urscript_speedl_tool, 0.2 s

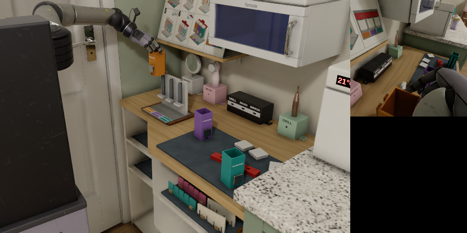R -77 370 1375, 50 77 40, 61 2 -79, 28, tips 12 10 104, 12 64 105, 5 38 52, -9 36 47. Base. Camera 1365, 0 43 90, 100 1 0

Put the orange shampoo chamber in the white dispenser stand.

speedl(in_tool([-0.008, -0.001, 0.014, 0.00, 0.03, -0.05]), a=5)
rq_move(216)
set_thumb([0.000, 0.000, 0.000])
set_index([0.000, 0.000, 0.000])
set_middle([0.000, 0.000, 0.000])
set_ring([0.000, 0.000, 0.000])
set_base([0.000, 0.000, 0.00])
